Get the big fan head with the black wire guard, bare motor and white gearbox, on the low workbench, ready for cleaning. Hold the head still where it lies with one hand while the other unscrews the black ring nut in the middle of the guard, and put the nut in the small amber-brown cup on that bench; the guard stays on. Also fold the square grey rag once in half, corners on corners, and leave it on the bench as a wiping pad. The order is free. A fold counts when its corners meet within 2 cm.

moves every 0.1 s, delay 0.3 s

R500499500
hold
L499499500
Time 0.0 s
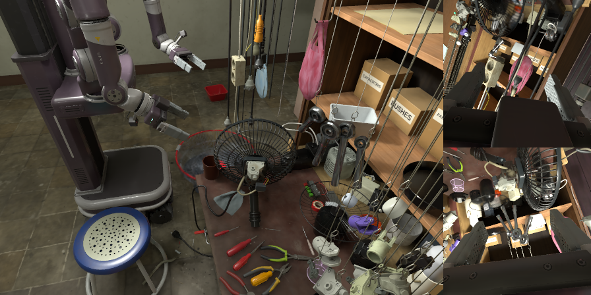C540 R472627432578561513490491599094e417526437 L474629545575532443552523582094e415544572

hold
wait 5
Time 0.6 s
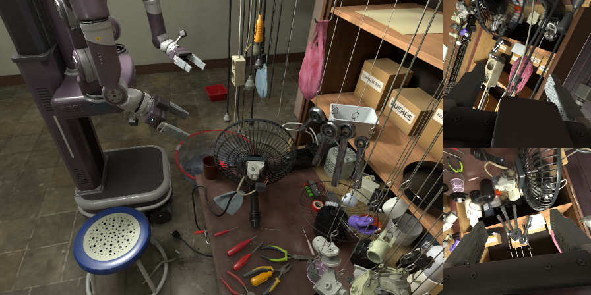C540 R472627432578561513490491599094e417526437 L474628545575532443552523582094e415543572

hold
hold
hold
hold
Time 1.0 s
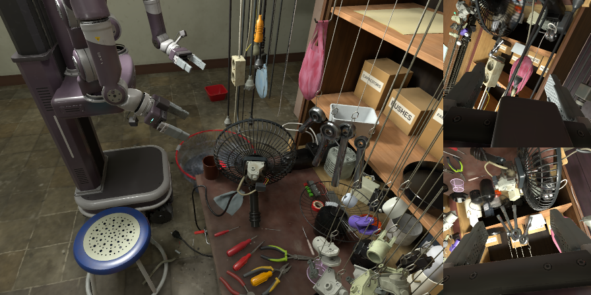C540 R472627432578561513490491599094e417526437 L474628545575532443552523582094e415543572

hold
hold
hold
hold
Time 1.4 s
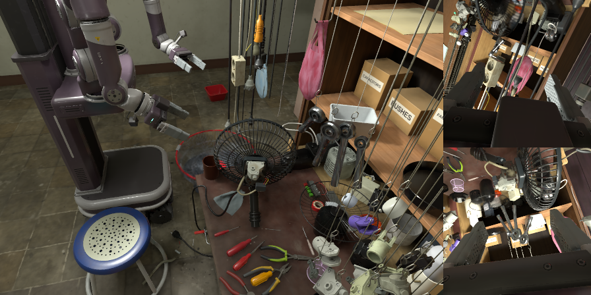C540 R472627432578561513490491599094e417526437 L474628545575532443552523582094e415543572

hold
hold
hold
hold
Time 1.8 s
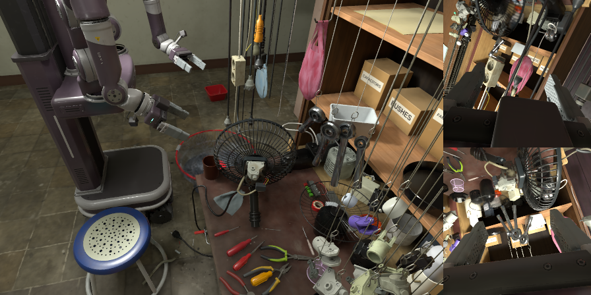C540 R472627432578561513490491599094e417526437 L474628545575532443552523582094e415543572

hold
hold
hold
hold
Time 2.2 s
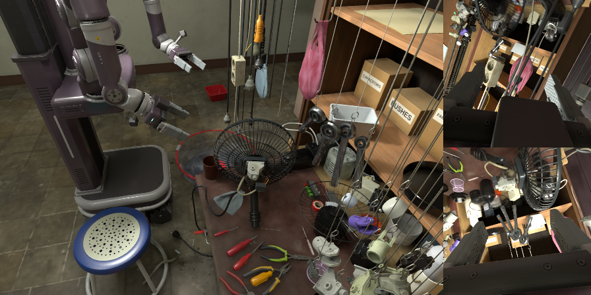C540 R472627432578561513490491599094e417526437 L474628545575532443552523582094e415543572

hold
hold
hold
hold
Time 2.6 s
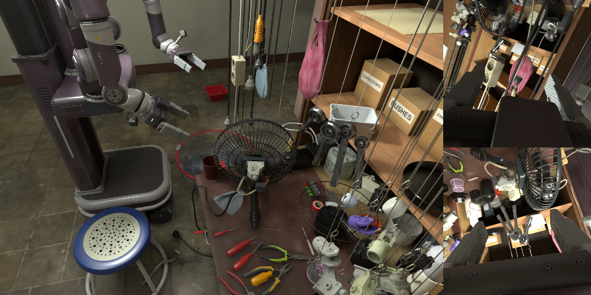C540 R472627432578561513490491599094e417526437 L474628545575532443552523582094e415543572

hold
hold
hold
hold
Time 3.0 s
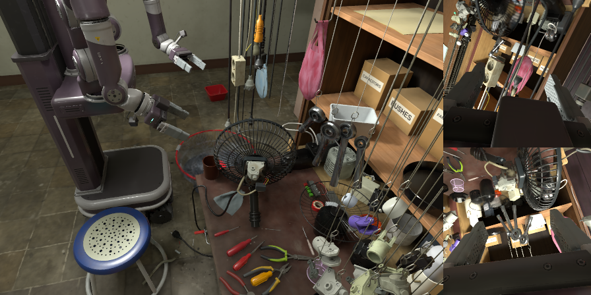C540 R472627432578561513490491599094e417526437 L474628545575532443552523582094e415543572

hold
hold
hold
hold
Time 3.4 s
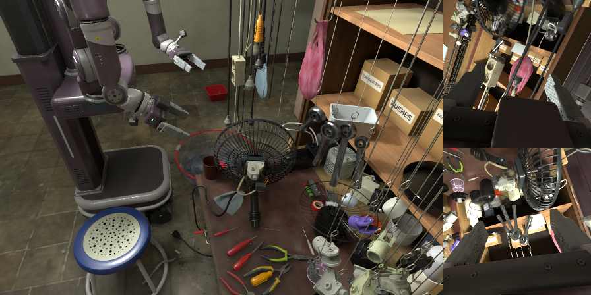C540 R472627432578561513490491599094e417526437 L474628545575532443552523582094e415543572

hold
hold
hold
hold
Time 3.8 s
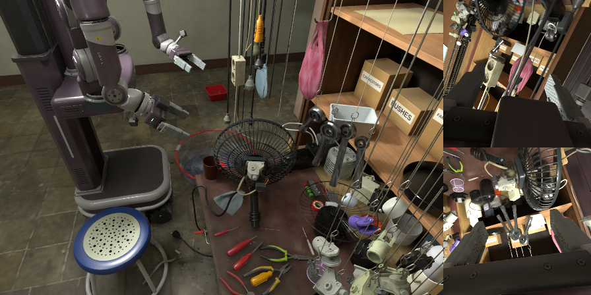C540 R472627432578561513490491599094e417526437 L474628545575532443552523582094e415543572

hold
hold
hold
hold
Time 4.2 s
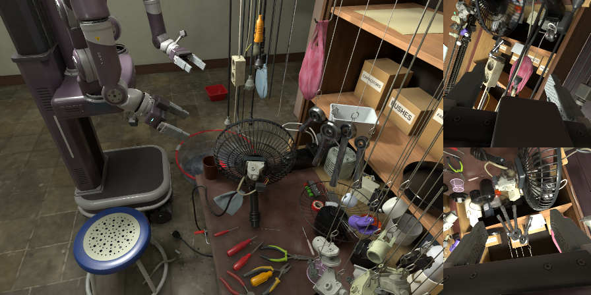C540 R472627432578561513490491599094e417526437 L474628545575532443552523582094e415543572

hold
hold
hold
hold
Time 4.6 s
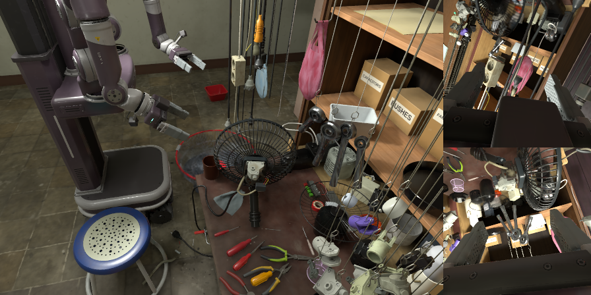C540 R472627432578561513490491599094e417526437 L474628545575532443552523582094e415543572

hold
hold
hold
hold
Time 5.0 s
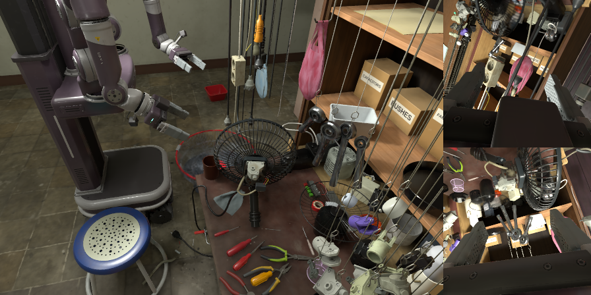C540 R472627432578561513490491599094e417526437 L474628545575532443552523582094e415543572

hold
hold
hold
hold
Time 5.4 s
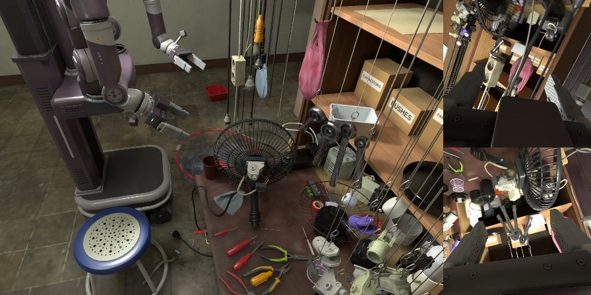C540 R472627432578561513490491599094e417526437 L474628545575532443552523582094e415543572

hold
hold
hold
hold
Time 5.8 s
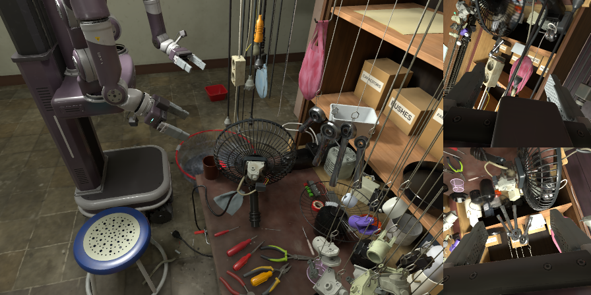C540 R472627432578561513490491599094e417526437 L474628545575532443552523582094e415543572

hold
hold
hold
hold
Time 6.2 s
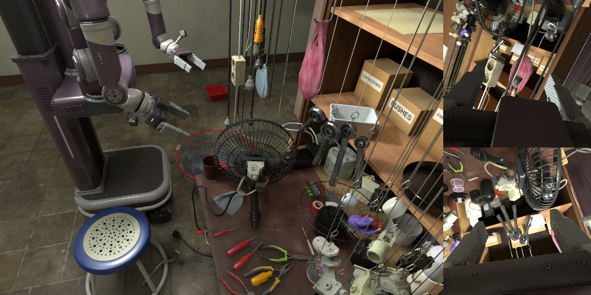C540 R472627432578561513490491599094e417526437 L474628545575532443552523582094e415543572

hold
hold
hold
hold
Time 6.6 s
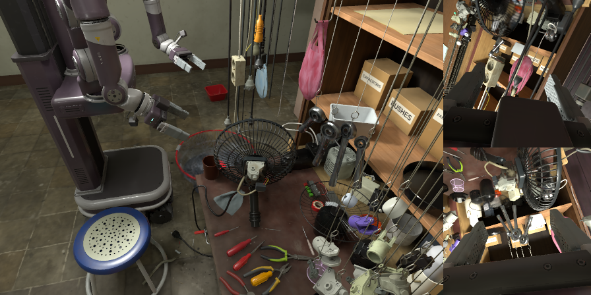C540 R472627432578561513490491599094e417526437 L474628545575532443552523582094e415543572

hold
hold
hold
hold
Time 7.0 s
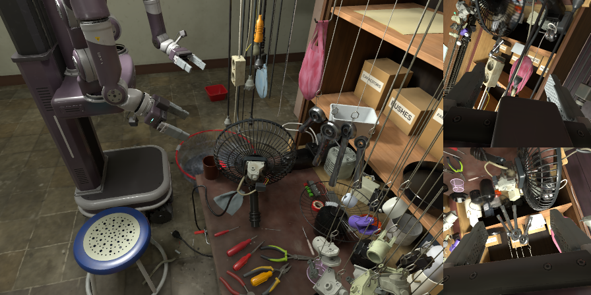C540 R472627432578561513490491599094e417526437 L474628545575532443552523582094e415543572

hold
hold
hold
hold
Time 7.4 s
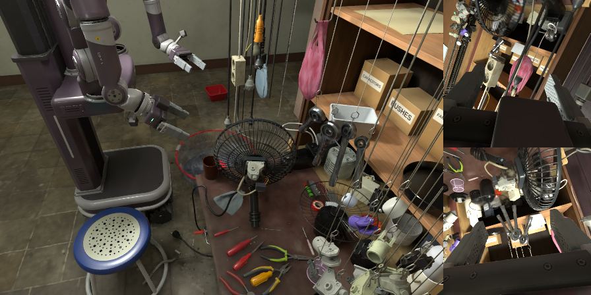C540 R472627432578561513490491599094e417526437 L474628545575532443552523582094e415543572

hold
hold
hold
hold
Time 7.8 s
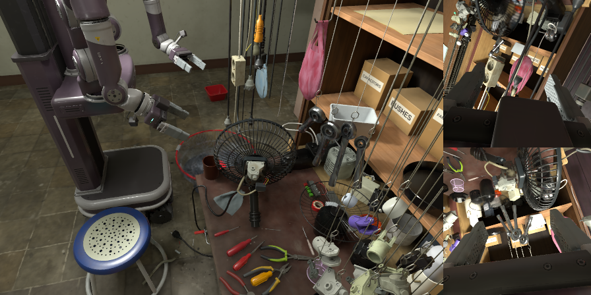C540 R472627432578561513490491599094e417526437 L474628545575532443552523582094e415543572

hold
hold
hold
hold
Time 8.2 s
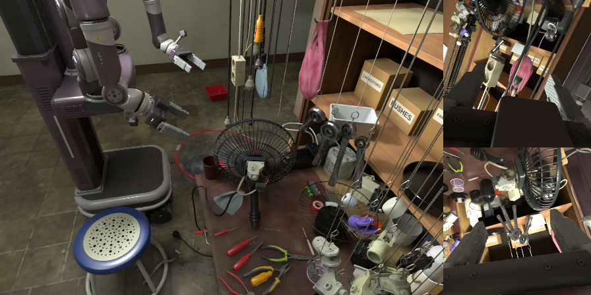C540 R472627432578561513490491599094e417526437 L474628545575532443552523582094e415543572

hold
hold
hold
hold
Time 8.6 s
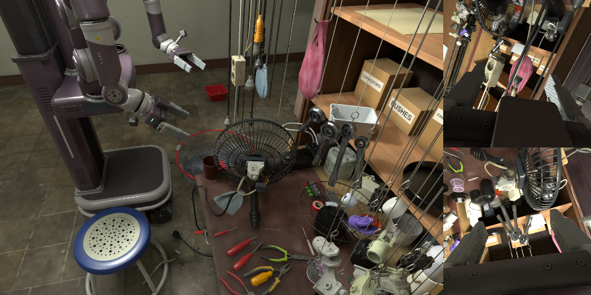C540 R472627432578561513490491599094e417526437 L474628545575532443552523582094e415543572

hold
hold
hold
hold
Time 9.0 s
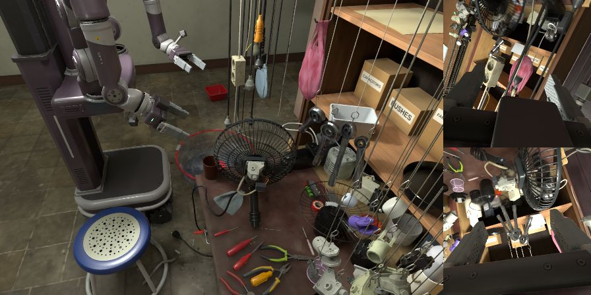C540 R472627432578561513490491599094e417526437 L474628545575532443552523582094e415543572

hold
hold
hold
hold
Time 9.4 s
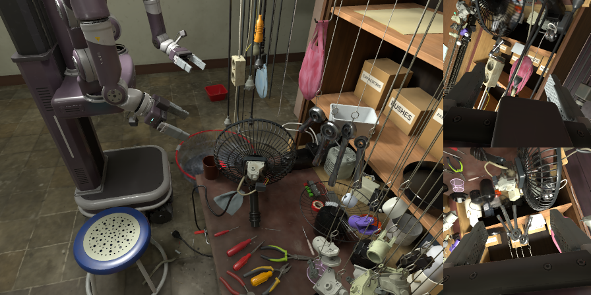C540 R472627432578561513490491599094e417526437 L474628545575532443552523582094e415543572

hold
hold
hold
hold
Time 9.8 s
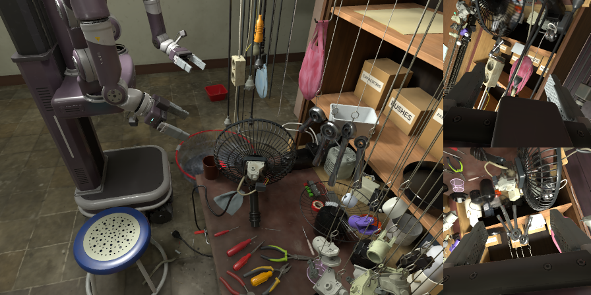C540 R472627432578561513490491599094e417526437 L474628545575532443552523582094e415543572

hold
hold
hold
hold
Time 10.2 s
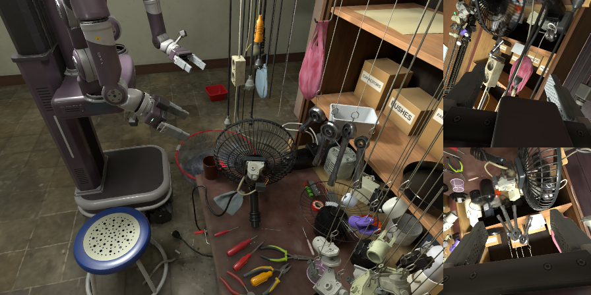C540 R472627432578561513490491599094e417526437 L474628545575532443552523582094e415543572

hold
hold
hold
hold
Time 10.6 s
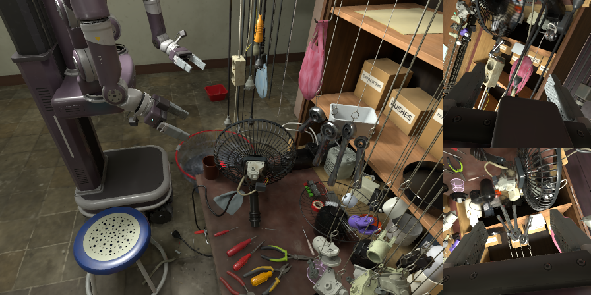C540 R472627432578561513490491599094e417526437 L474628545575532443552523582094e415543572

hold
hold
hold
hold
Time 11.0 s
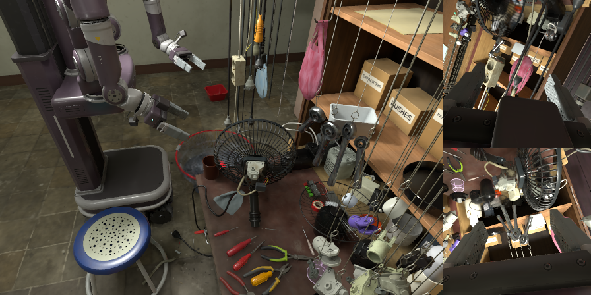C540 R472627432578561513490491599094e417526437 L474628545575532443552523582094e415543572

hold
hold
hold
hold
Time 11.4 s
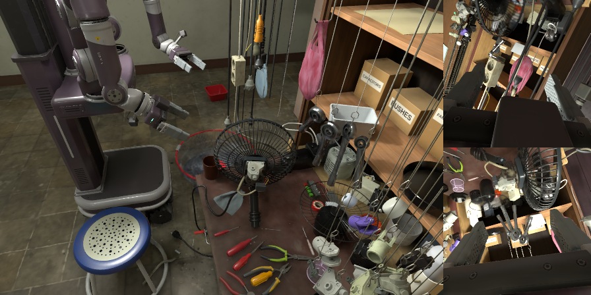C540 R472627432578561513490491599094e417526437 L474628545575532443552523582094e415543572

hold
hold
hold
hold
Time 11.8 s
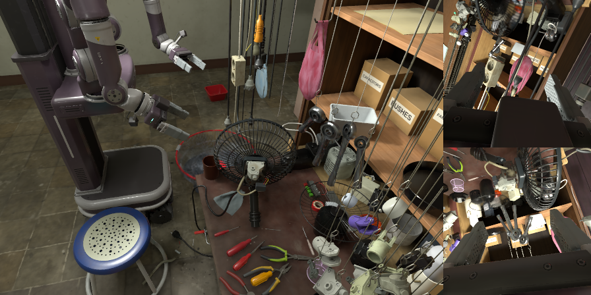C540 R472627432578561513490491599094e417526437 L474628545575532443552523582094e415543572

hold
hold
hold
hold
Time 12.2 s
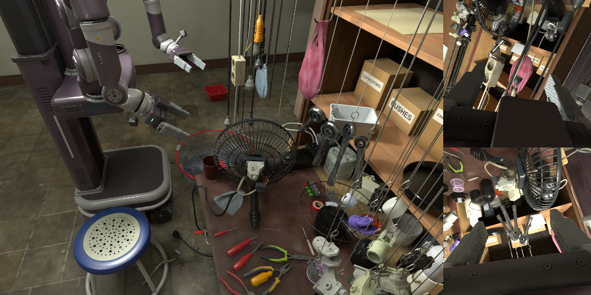C540 R472627432578561513490491599094e417526437 L474628545575532443552523582094e415543572

hold
hold
hold
hold
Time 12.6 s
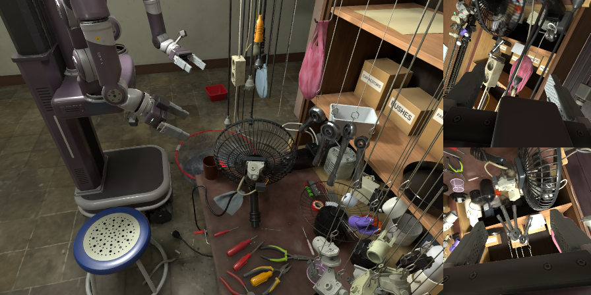C540 R472627432578561513490491599094e417526437 L474628545575532443552523582094e415543572

hold
hold
hold
hold
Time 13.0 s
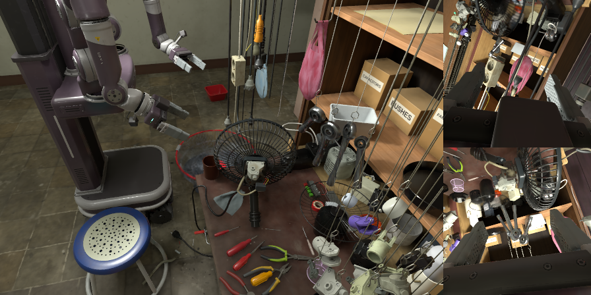C540 R472627432578561513490491599094e417526437 L474628545575532443552523582094e415543572

hold
hold
hold
hold
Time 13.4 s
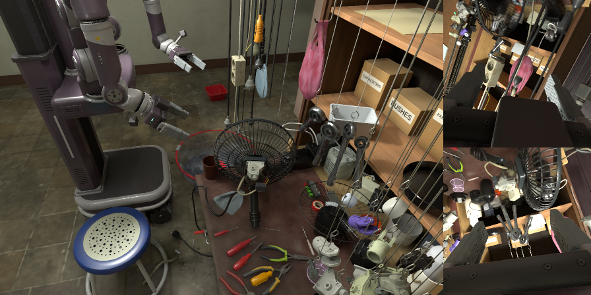C540 R472627432578561513490491599094e417526437 L474628545575532443552523582094e415543572

hold
hold
hold
hold
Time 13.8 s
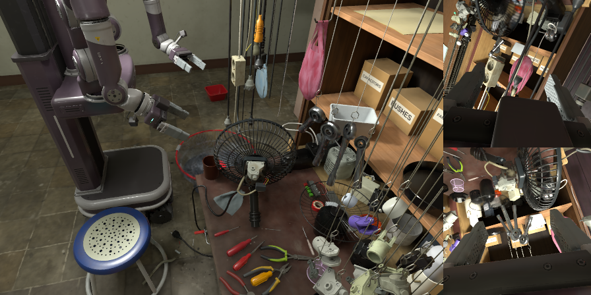C540 R472627432578561513490491599094e417526437 L474628545575532443552523582094e415543572

hold
hold
hold
hold
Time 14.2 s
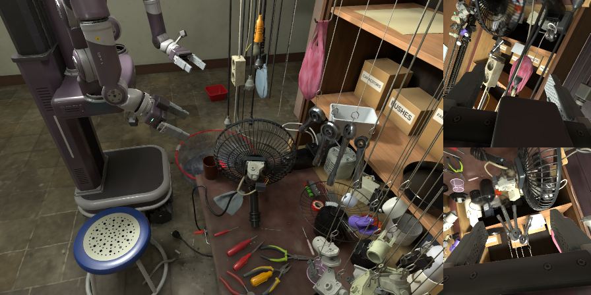C540 R472627432578561513490491599094e417526437 L474628545575532443552523582094e415543572

hold
hold
hold
hold
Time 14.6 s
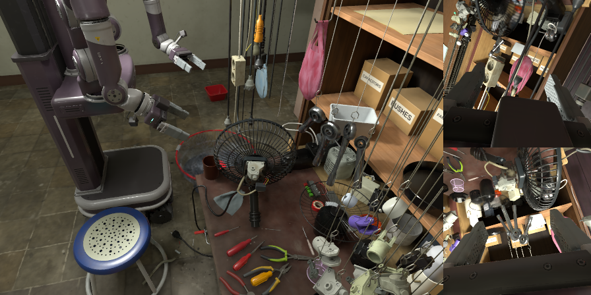C540 R472627432578561513490491599094e417526437 L474628545575532443552523582094e415543572

hold
hold
hold
hold
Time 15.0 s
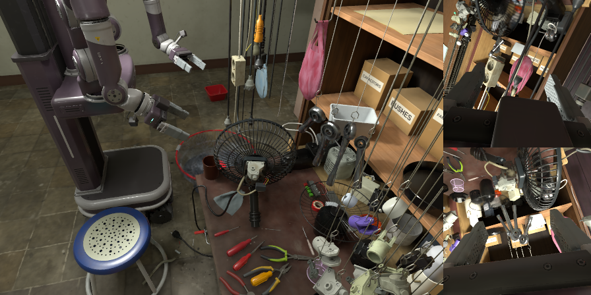C540 R472627432578561513490491599094e417526437 L474628545575532443552523582094e415543572

hold
hold
hold
hold
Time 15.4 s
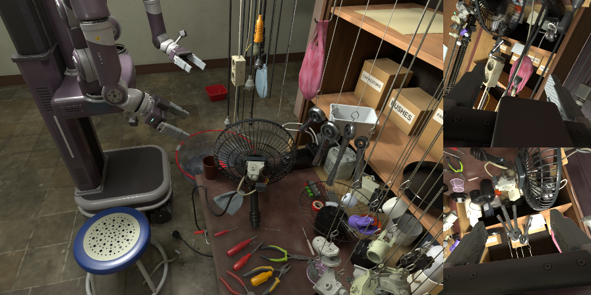C540 R472627432578561513490491599094e417526437 L474628545575532443552523582094e415543572

hold
hold
hold
hold
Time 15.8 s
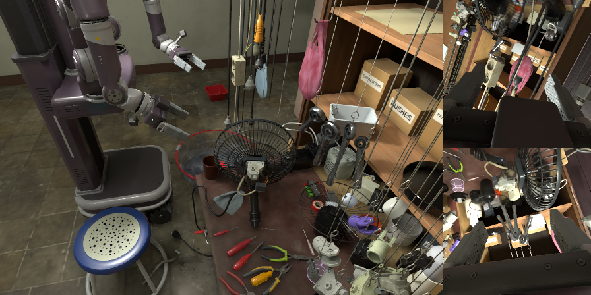C540 R472627432578561513490491599094e417526437 L474628545575532443552523582094e415543572

hold
hold
hold
hold
